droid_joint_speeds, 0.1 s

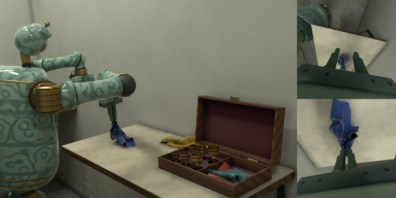R joints 100 8 -91 88 116 -101 20, 498 40 125, 9 8 -99, -100 -2 -9, 9. L joints 114 60 -92 113 136 -100 -4, 469 236 211, 5 -24 -97, 100 3 4, 39. Torso joints 262. Base. Camera -373 -1504 586, 57 80 -21, 80 -59 -8

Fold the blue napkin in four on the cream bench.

[-0.10, -0.19, -0.03, -0.18, -0.12, 0.07, -0.02, 0.96, -0.02, 0.10, 0.01, -0.02, 0.01, -0.04, -0.10, 0.64, 0.000, 0.000, 0.000, 0.00]
